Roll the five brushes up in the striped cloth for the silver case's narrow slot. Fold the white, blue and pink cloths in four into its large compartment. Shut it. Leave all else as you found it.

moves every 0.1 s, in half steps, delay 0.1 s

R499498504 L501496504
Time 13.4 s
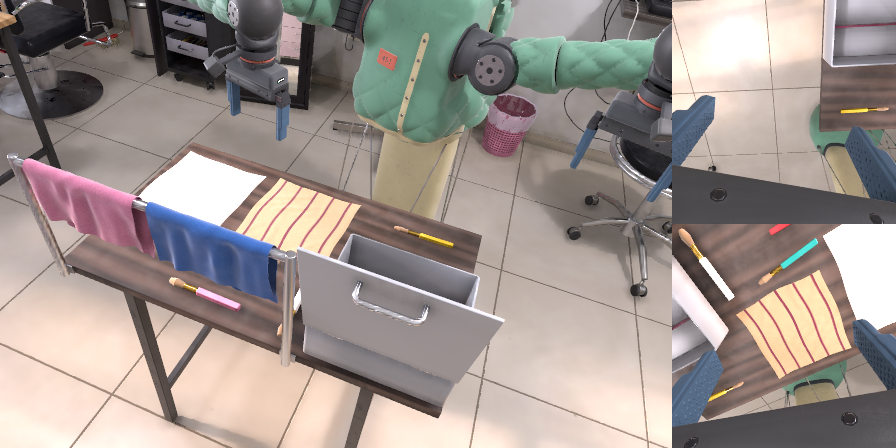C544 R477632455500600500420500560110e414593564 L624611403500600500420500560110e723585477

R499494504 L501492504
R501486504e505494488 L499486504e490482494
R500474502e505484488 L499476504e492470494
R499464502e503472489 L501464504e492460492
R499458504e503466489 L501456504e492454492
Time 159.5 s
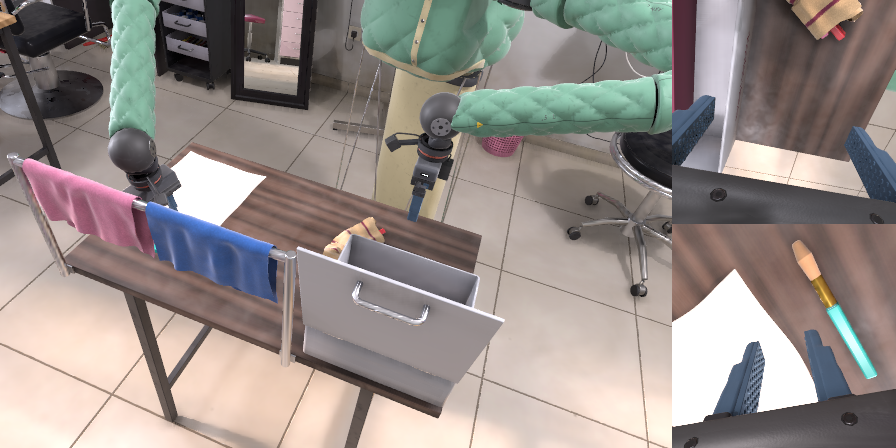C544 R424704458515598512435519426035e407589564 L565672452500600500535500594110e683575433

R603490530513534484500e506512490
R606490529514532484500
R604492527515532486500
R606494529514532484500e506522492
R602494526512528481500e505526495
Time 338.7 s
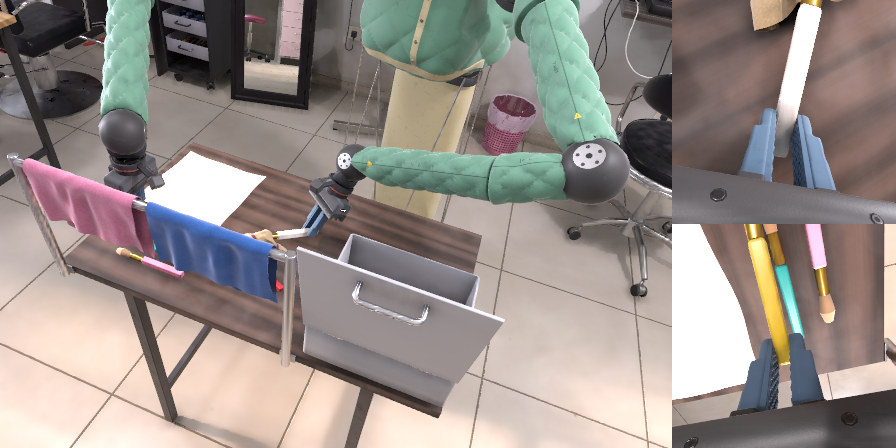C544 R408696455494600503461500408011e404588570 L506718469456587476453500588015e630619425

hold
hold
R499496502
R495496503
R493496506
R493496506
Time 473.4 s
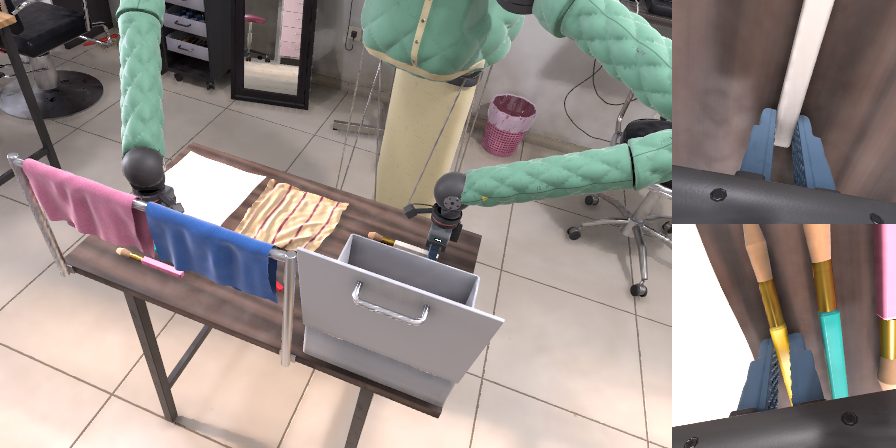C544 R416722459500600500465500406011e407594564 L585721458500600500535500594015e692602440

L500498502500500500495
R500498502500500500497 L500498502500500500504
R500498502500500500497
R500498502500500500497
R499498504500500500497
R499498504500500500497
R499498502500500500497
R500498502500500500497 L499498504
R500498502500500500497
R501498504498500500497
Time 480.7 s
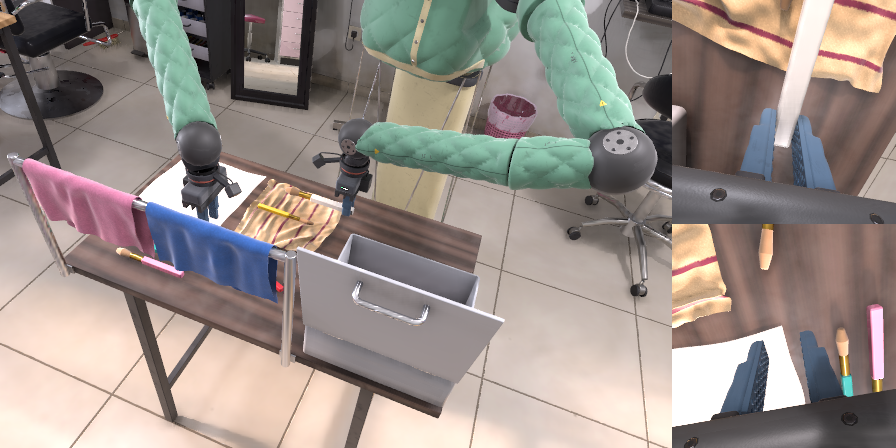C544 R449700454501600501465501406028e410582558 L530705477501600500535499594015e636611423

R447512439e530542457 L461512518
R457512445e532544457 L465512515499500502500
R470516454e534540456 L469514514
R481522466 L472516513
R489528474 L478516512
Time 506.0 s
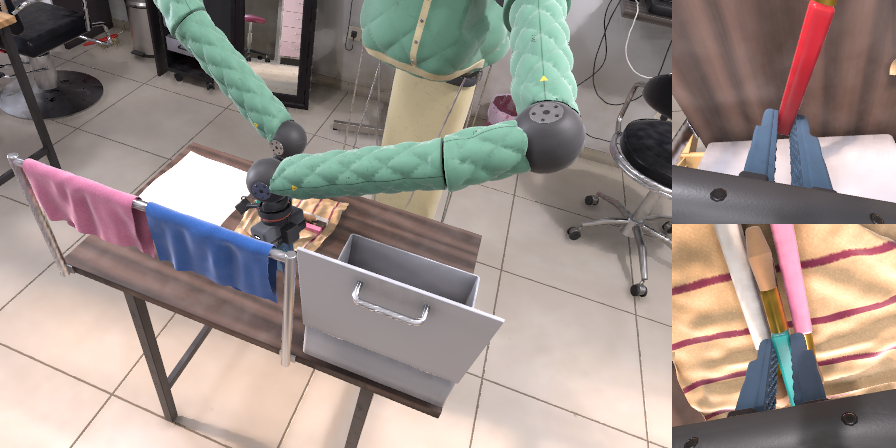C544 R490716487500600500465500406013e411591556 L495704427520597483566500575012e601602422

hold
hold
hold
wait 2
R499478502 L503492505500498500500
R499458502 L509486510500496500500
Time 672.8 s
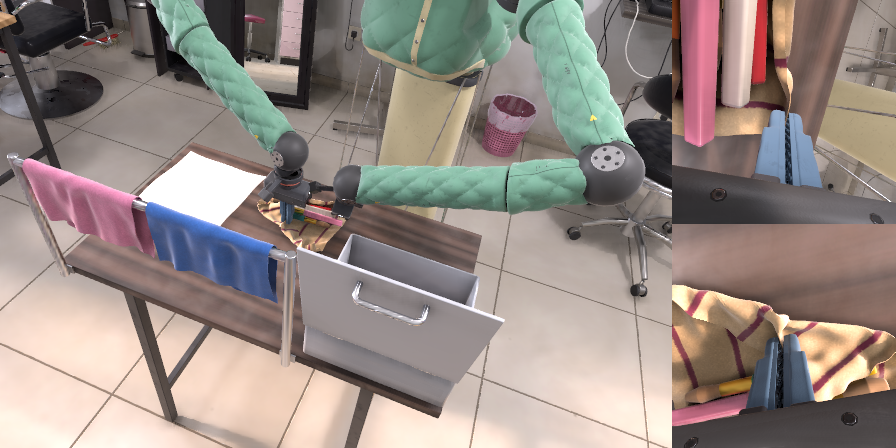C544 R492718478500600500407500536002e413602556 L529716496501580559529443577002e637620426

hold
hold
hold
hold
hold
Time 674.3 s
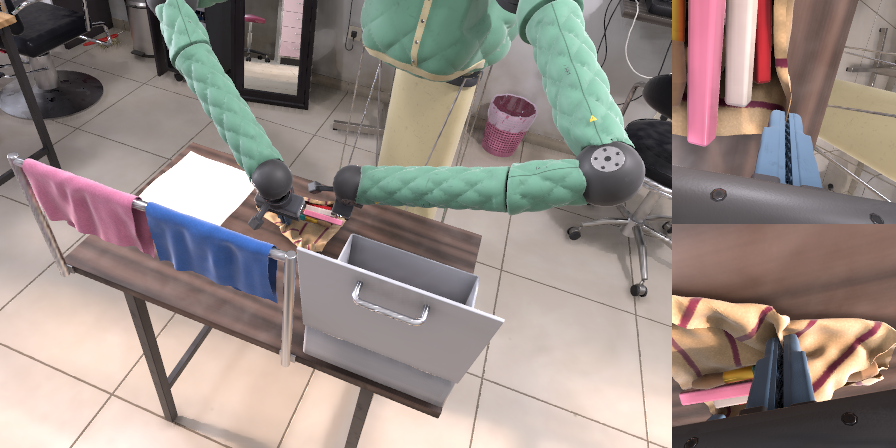C544 R492718478514592537407500536002e419607549 L529716496501580559529443577002e637620426

R500498502532500488500
R500496502525500492500
R500498502517500494500
hold
hold
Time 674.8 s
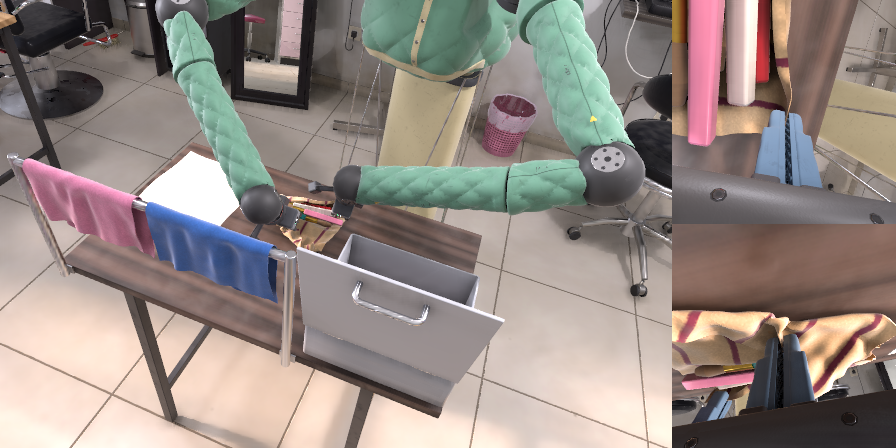C544 R492718478523577560407500536002e426613543 L529716496501580559529443577002e637620426

hold
hold
R500496502500500500512
hold
hold
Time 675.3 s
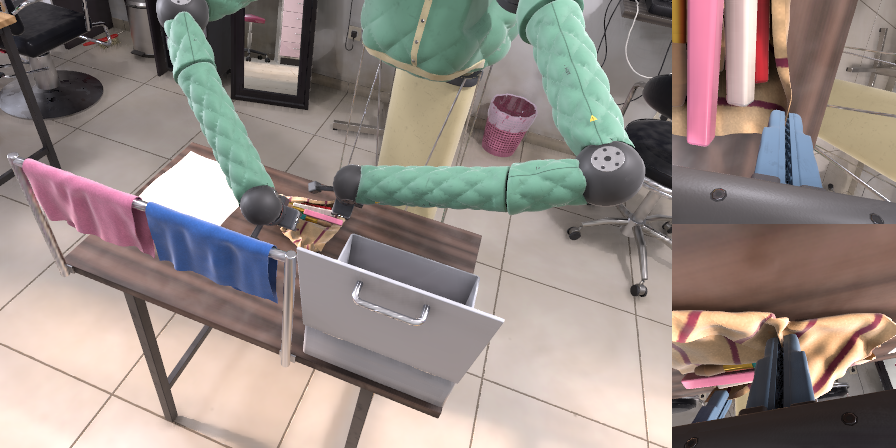C544 R492718478523577560407500536012e426613543 L529716496501580559529443577002e637620426

hold
hold
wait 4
R493482489500500500510
R488466478498498500500
R491462480493494498500
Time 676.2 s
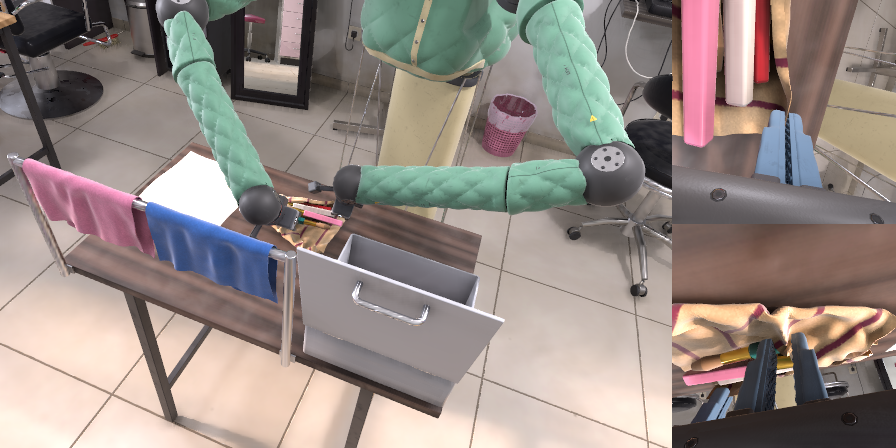C544 R491715476523577560407500536016e426613542 L529716496501580559529443577002e637620426

R496470493486490495500
R495472503480484495500e486480510
R492472510474478494500e478478520
R491476515471476493500e474480527
R492482518471476491500
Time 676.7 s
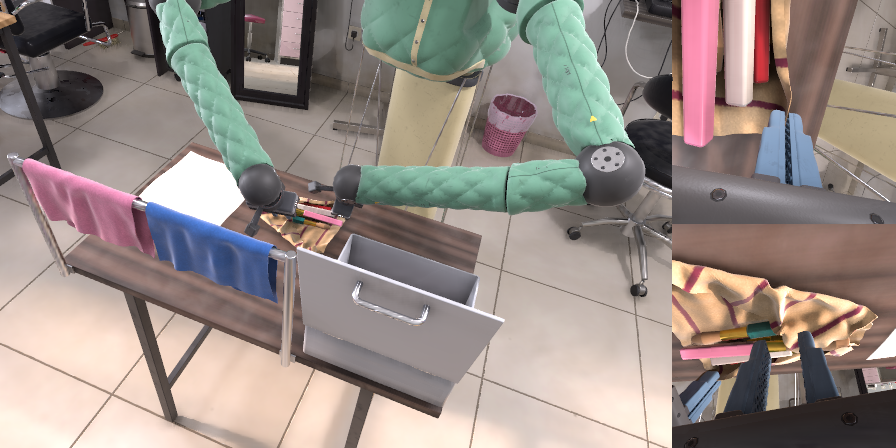C544 R489708475519585549403509521024e422606545 L529716496501580559529443577002e637620426

R490486519471476491500
R493488520471476491500
R494492518472474495500
R496496517472474497500
R496498517473474499500
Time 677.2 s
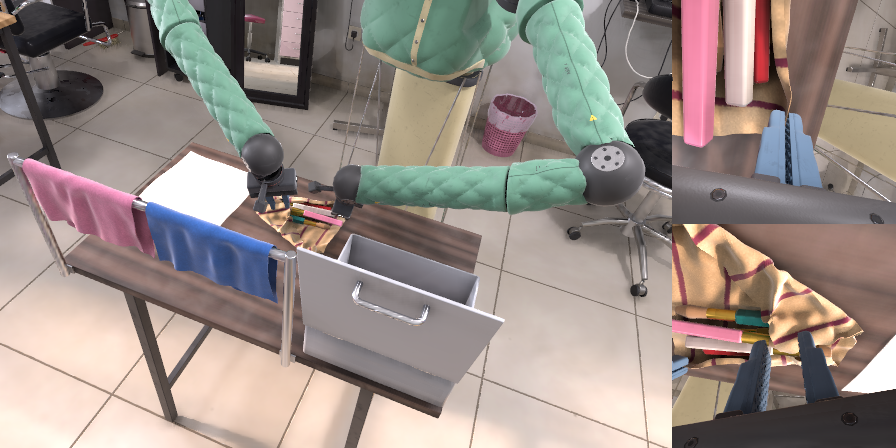C544 R487706479515594530402518495024e413602557 L529716496501580559529443577002e637620426

R496498517473474501500e484496527
R496498516471472501500e484492527
R498498515471472501500
R498496517473474501500
R500496516475474500500
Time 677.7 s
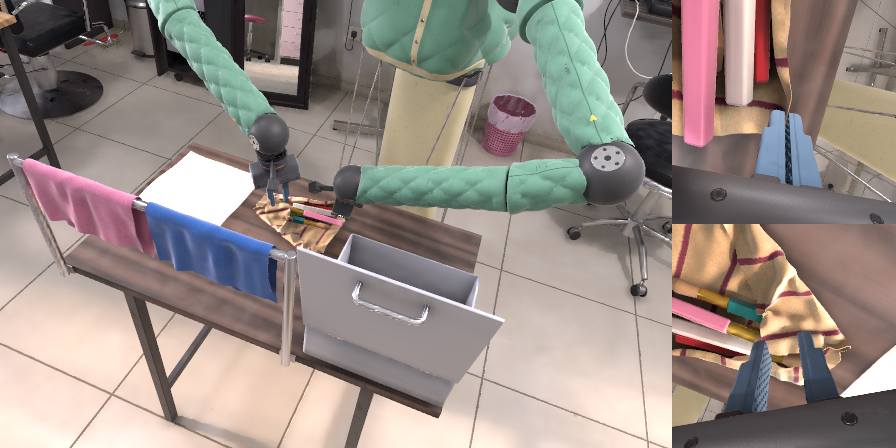C544 R486706483511599508407513467024e407599566 L529716496501580559529443577002e637620426

R500498515476476502500
R502498514478478502500
R501498512482482501500
R502498510486486502500
R500498508490490501500
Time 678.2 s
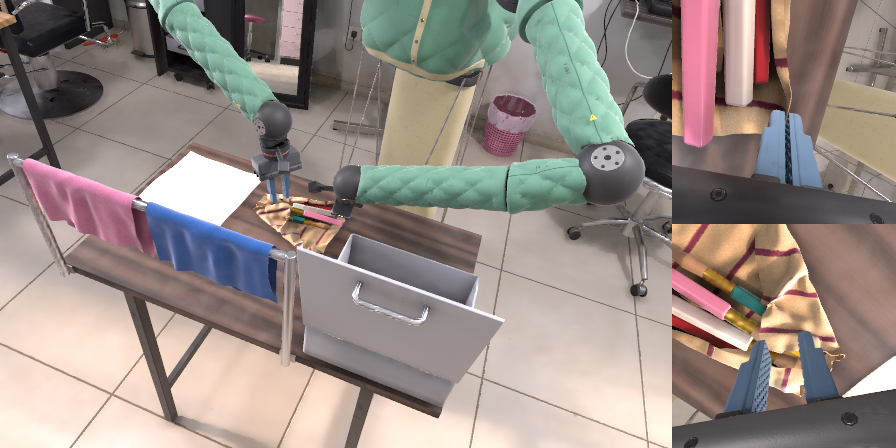C544 R487706486510599491415504447024e403599575 L529716496501580559529443577002e637620426

R502496508492492500500
hold
R501498504498498500500
hold
hold
R502500501502508500512e505498486
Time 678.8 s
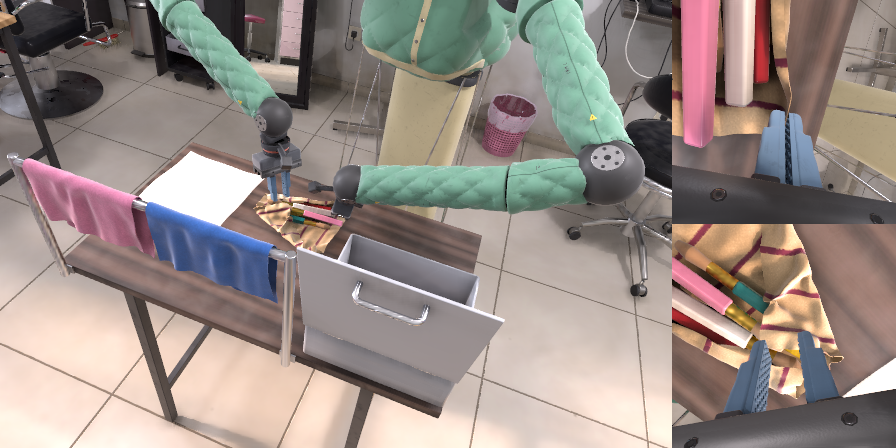C544 R487706487510599487418501443024e402600578 L529716496501580559529443577002e637620426

R504502499504516501500e508504482
R505502497505526503500
R506504499507532502500
R506508499507536502500
R506508499507536502500
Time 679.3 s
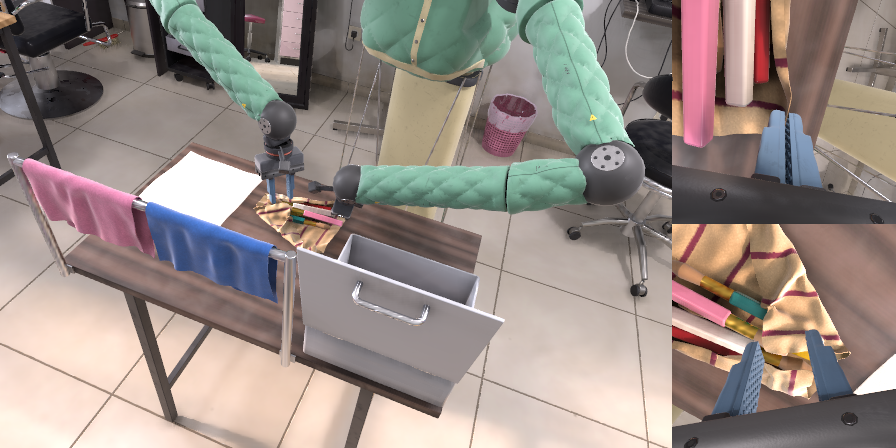C544 R488707486507599489409501458036e403601575 L529716496501580559529443577002e637620426

R506506499507536502500e513518478
R507506496509536502500
R508508498509536502500
R506508499507536502500
R506506499507532502500
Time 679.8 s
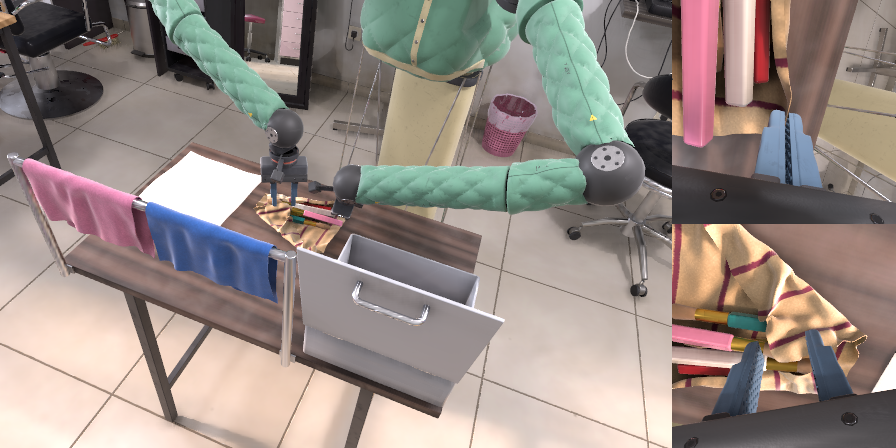C544 R489709485502600495400501491036e406606570 L529716496501580559529443577002e637620426

R506504499504528501500e512512482
R504502499504522501500
R502502501502516501500
hold
R500498502500502500500
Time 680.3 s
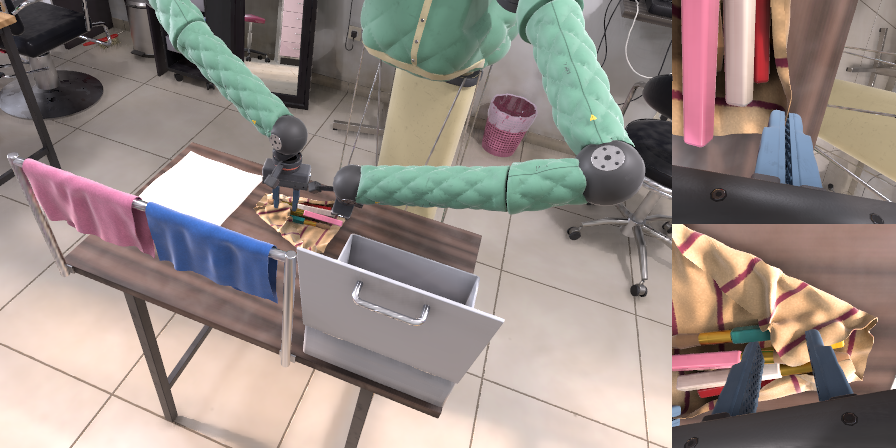C544 R490711484500600500401500514036e408608567 L529716496501580559529443577002e637620426

hold
hold
R499502504
R499508504
R499512504
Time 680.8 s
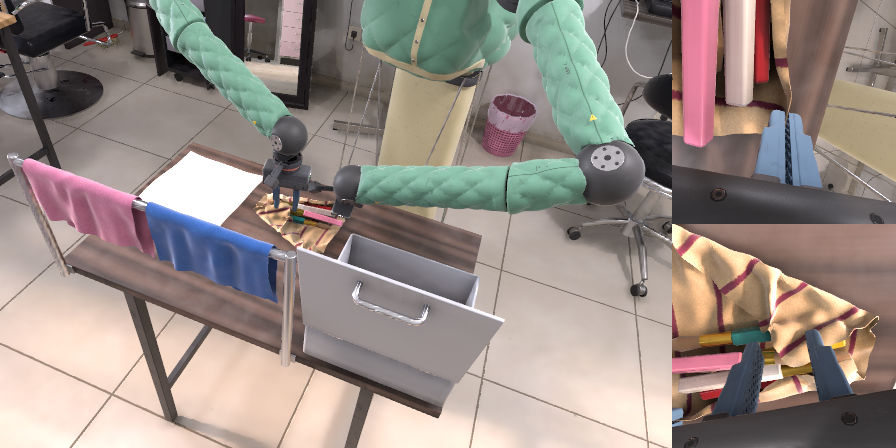C544 R490712484500600500401500515036e408609567 L529716496501580559529443577002e637620426

R499514504
R499514502
R499514502
R499510502
R499506502
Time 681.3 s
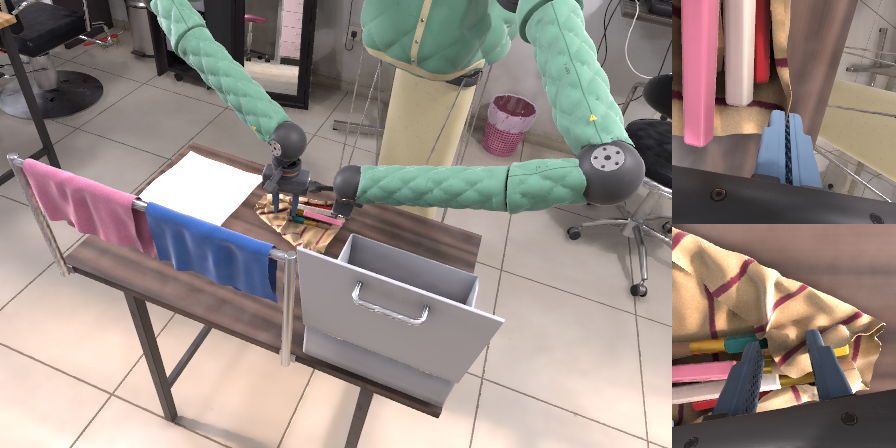C544 R490716484500600500401500515036e409611567 L529716496501580559529443577002e637620426

R500502502
hold
hold
hold
R499498502500500500497
hold
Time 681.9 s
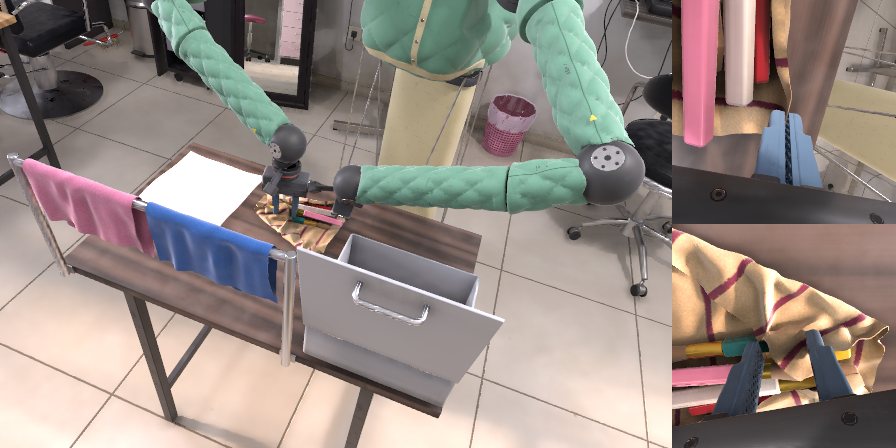C544 R490717484500600500401500515036e409612567 L529716496501580559529443577002e637620426

hold
R500498502500500500497
hold
R500498502500500500497
hold
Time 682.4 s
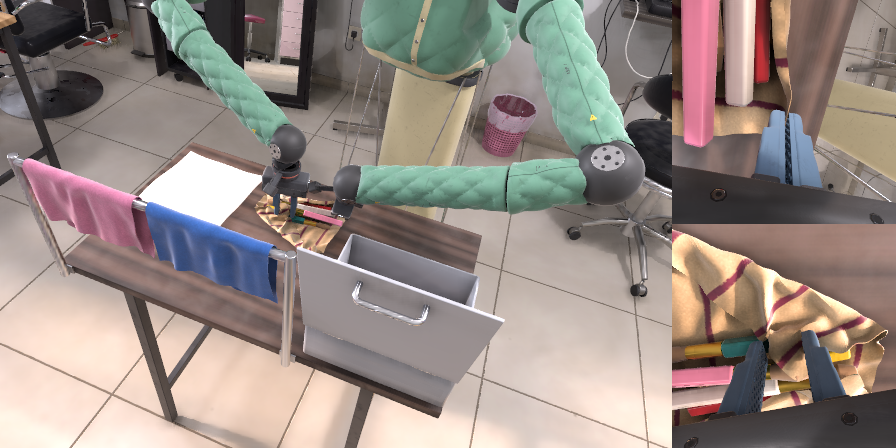C544 R490717484500600500401500515027e409612567 L529716496501580559529443577002e637620426

R501496504500500500497
hold
R500498502500500500497
hold
R500498502500500500497
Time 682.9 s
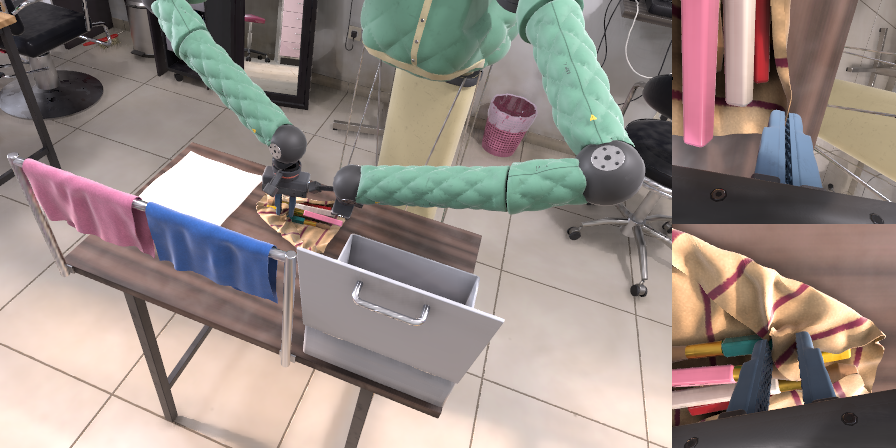C544 R490717484500600500401500515021e409612567 L529716496501580559529443577002e637620426

hold
R499496502498500500497
hold
R499498504500500498497
R501498504
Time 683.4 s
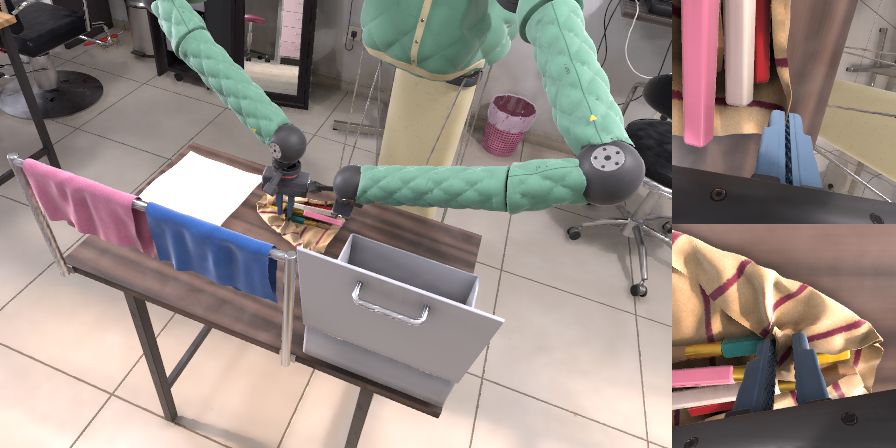C544 R490717484500600500401500515012e409612567 L529716496501580559529443577002e637620426

R500498502500500500497
hold
R500498502500500500497
hold
R499496502500500500497
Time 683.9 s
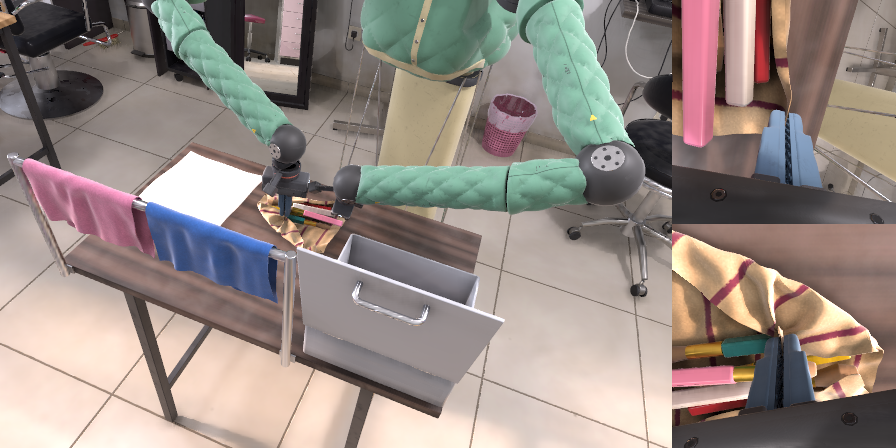C544 R490717484500600500401500515003e409612568 L529716496501580559529443577002e637620426

hold
hold
R501498504500500500507
hold
R500498502
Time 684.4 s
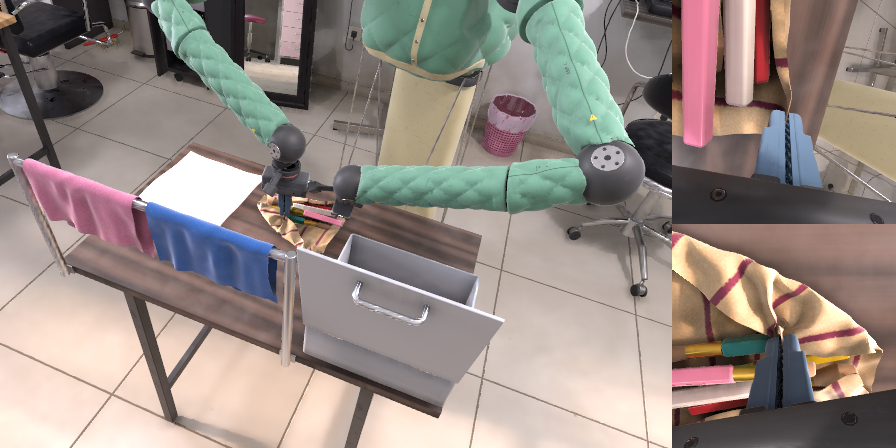C544 R490717485500600500401500515002e409612568 L529716496501580559529443577002e637620426

hold
hold
hold
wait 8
R497488503500494500500
R492480502504488499500
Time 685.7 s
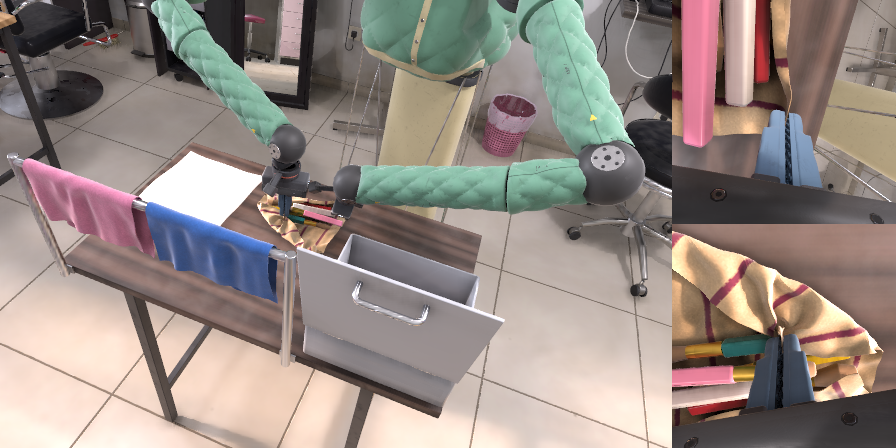C544 R490717484500600500401500515002e409612567 L529716496501580559529443577002e637620426

R486474502505482497500e498476492
R482470501507478496500
R479468499509474494500
R480472501511470493500
R478474502509468494500
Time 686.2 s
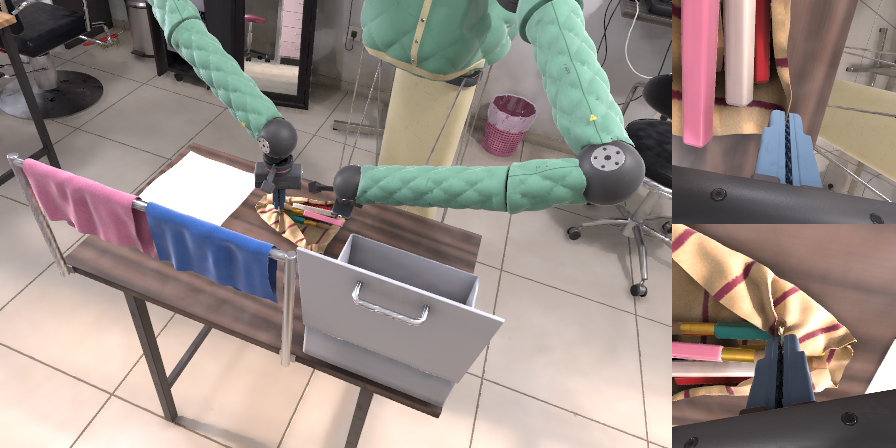C544 R486710484503600507400504495002e408606567 L529716496501580559529443577002e637620426

R476476502509466494500
R477482500510466491500
R479488497510468491500
R478494495508468492500e507500486
R478496493508468490500e507500486
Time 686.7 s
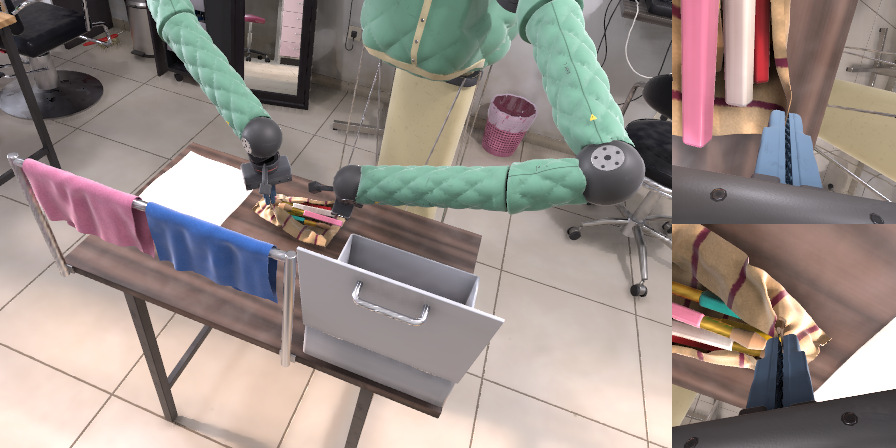C544 R480706483507598516406511469002e407602567 L529716496501580559529443577002e637620426

R478498493507468488500e509506485
R477498491507468488500e510508483
R479498489507468488500
R481498488509468487500
R484500487511470487500
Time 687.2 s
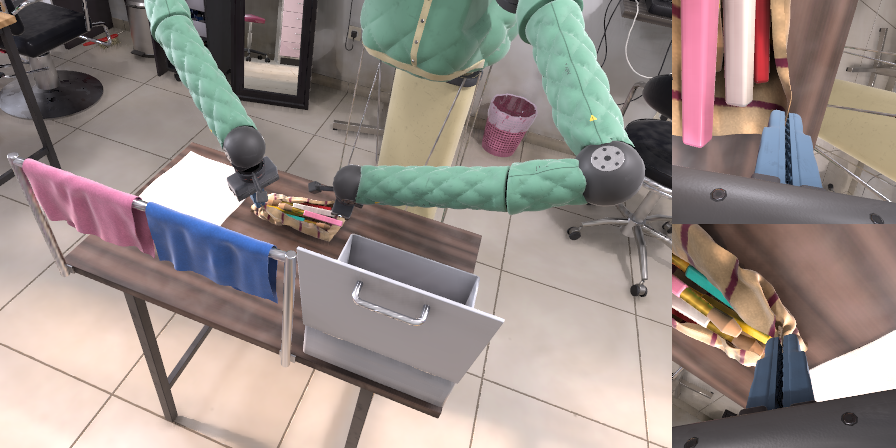C544 R474706480511596527423525442002e408601565 L529716496501580559529443577002e637620426

R484506487511472485500
R487510489511476485500
R489512490509478487500
R492510492508482490500
R492510494506486492500
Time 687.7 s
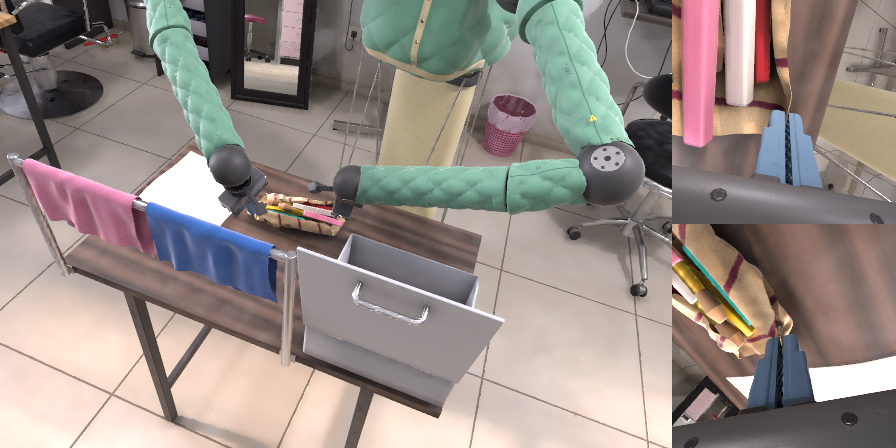C544 R471709477515591538440539430002e412606560 L529716496501580559529443577002e637620426

R495508495504488493500
R497506497503490495500e518512475
hold
hold
R499496502500500500500
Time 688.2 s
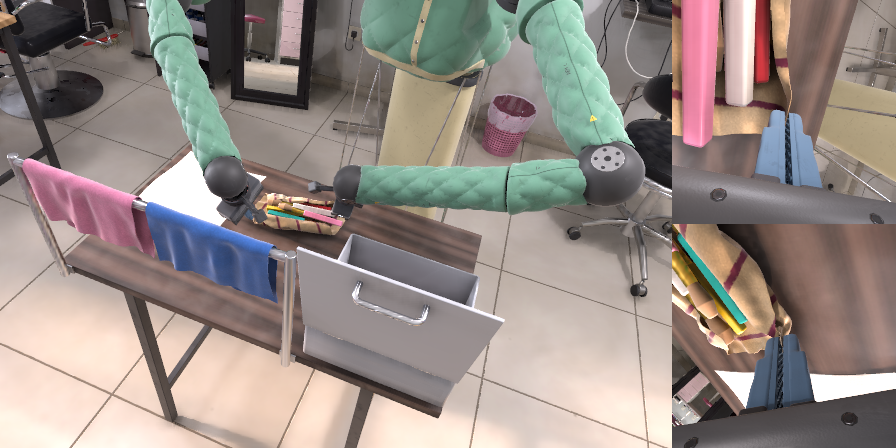C544 R470711475516589543450545426002e414608556 L529716496501580559529443577002e637620426

hold
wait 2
L500494500
L500490498498502500500
L499484496496502499500e486488495
L497482495494502500500
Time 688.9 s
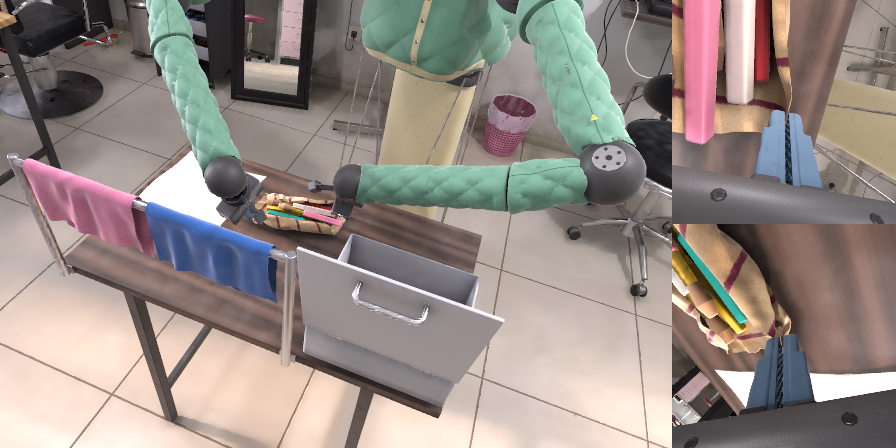C544 R469711475516589544450545426002e414607556 L529715496501581559529443577002e637620426

L496480493494502500500
L496482491493502498500
L496482491493502498500
L498482490495504497500
L497484488495504497500
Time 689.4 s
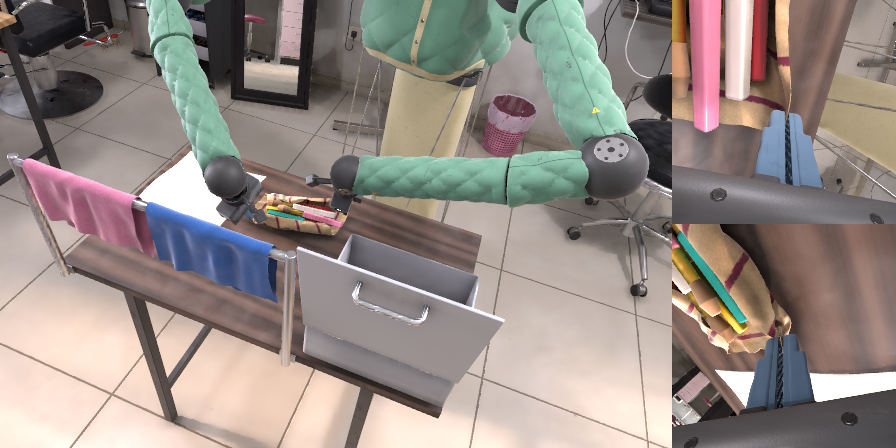C544 R469711475516589544450545426002e414607556 L528710493503584554530448580002e635615424

L495484487495502495500
L495486489495502495500
L496488491495502497500
L498492492
L499492494498502499500
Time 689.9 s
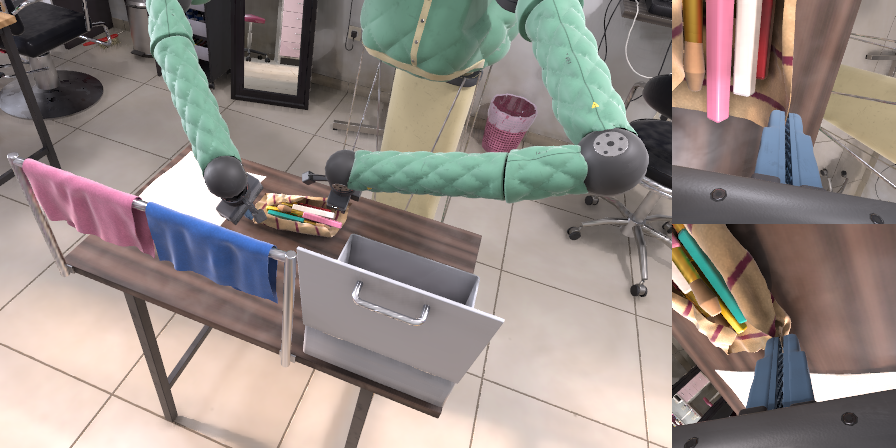C544 R469711475516589544450545426002e414607556 L527707489507586551530450581002e633612423

hold
hold
hold
hold
hold
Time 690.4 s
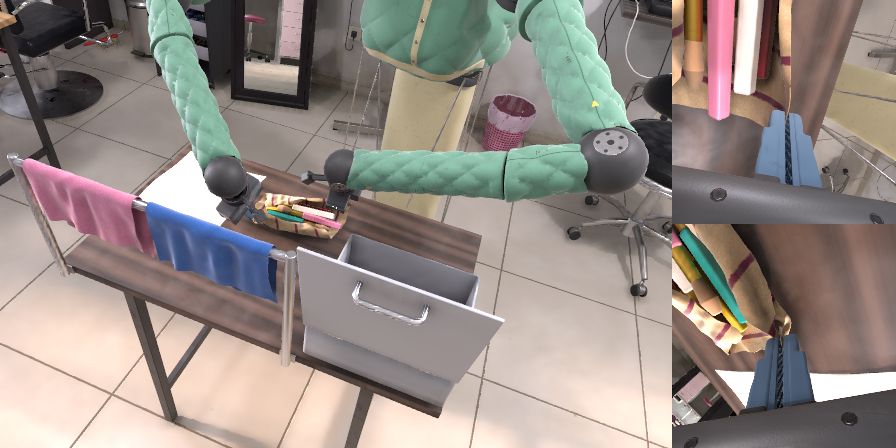C544 R469711475516589544450545426002e414607556 L527707489508586550531450581002e633611423

hold
hold
hold
hold
hold
